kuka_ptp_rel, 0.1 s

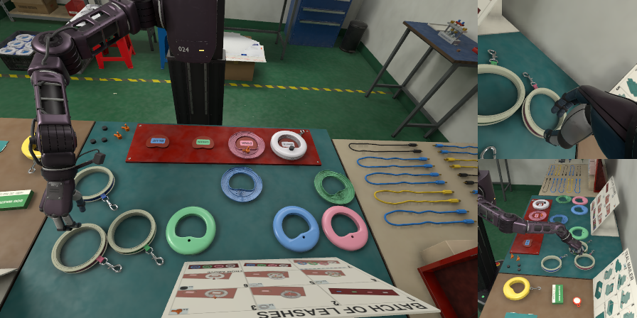R joints 83 37 -100 58 71 -43 37, 675 -259 76, 0 0 -100, 100 -7 0, 28, tips 13 20 104, 20 60 105, 6 61 105, -8 34 55, -18 33 49. Torso joints 645. Base. Camera 946 76 648, -63 12 -77, 6 99 10

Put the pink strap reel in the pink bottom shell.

PTP_REL {A1 -1.19, A2 -0.55, A3 0.18, A4 -1.20, A5 0.01, A6 0.94, A7 -0.42}
GRIP(22.8)
SET_thumb({thumb_x 0.2, thumb_y 4.3, thumb_z -0.9})
SET_index({index_x -0.1, index_y -1.2, index_z -0.2})
SET_middle({middle_x 0.8, middle_y -2.9, middle_z -0.6})
SET_ring({ring_x 0.0, ring_y -0.4, ring_z -1.9})
SET_little({little_x 0.2, little_y -0.1, little_z -1.9})
